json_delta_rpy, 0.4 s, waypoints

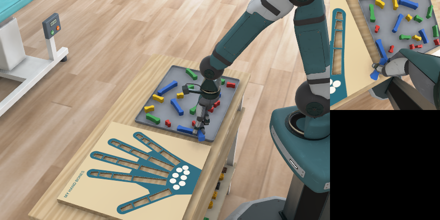R 343 -140 60, 10 59 -80, -13 -79 -60, 0, tips 48 47 118, 20 45 120, 5 41 64. Base. Camera 727 819 1001, -19 -75 -64, -97 25 0

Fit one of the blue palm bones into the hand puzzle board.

{"arm": {"position": {"x": 64.5, "y": 53.8, "z": 0.7}, "rotation": {"roll": -0.2, "pitch": -0.2, "yaw": 35.7}, "thumb": {"thumb_x": -1.5, "thumb_y": 1.2, "thumb_z": 0.0}, "index": {"index_x": 0.0, "index_y": -0.7, "index_z": -0.3}, "middle": {"middle_x": 0.0, "middle_y": -0.7, "middle_z": 0.3}}, "base": {"forward": 0.1, "left": 0.0, "turn_left": 0.0}}
